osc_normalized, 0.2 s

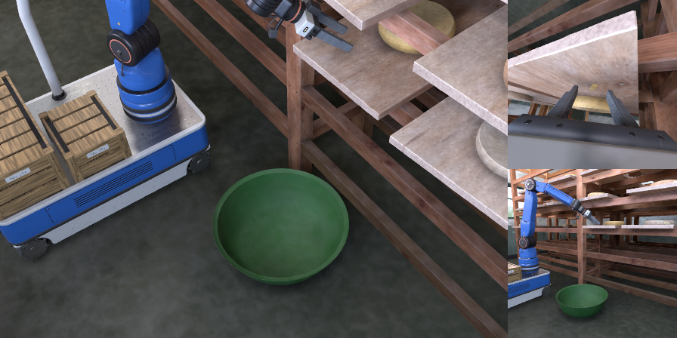R 681 -700 797, 70 -39 -60, 49 87 -1, 70. Camera -231 -1722 1859, 32 56 -77, 83 -55 -6

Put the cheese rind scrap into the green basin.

[0.002, 0.000, -0.009, -0.006, 0.012, -0.018, 0.53]
